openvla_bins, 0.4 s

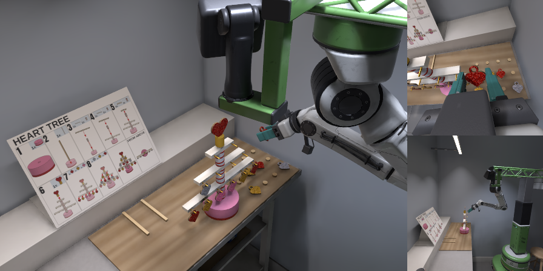R 204 -7 1210, -60 24 76, 64 -41 65, 43. Base. Camera 962, -4 -81 -58

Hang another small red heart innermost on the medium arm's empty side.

109 164 109 168 104 159 100 128 128 128
